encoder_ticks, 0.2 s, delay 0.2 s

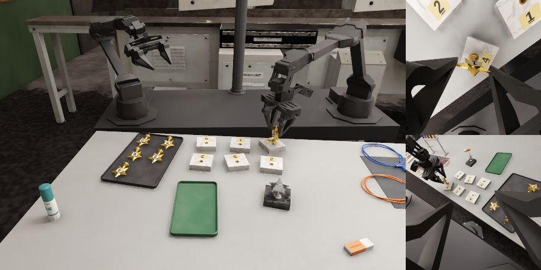R joints 35 -58 139 8 43 176, 247 -312 255, 62 56 -55, 63 -77 -8, 66. L joints 53 33 66 0 80 168, 366 61 73, 1 0 -100, -91 -42 -1, 49. Camera 1206 -180 526, -87 0 -49, 1 100 0
2451,1394,3626,2142,2535,4048,66,2655,2428,2803,2045,2959,3960,49

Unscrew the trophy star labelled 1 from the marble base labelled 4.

2451,1394,3626,2142,2535,4048,66,2655,2428,2803,2045,2953,3985,66
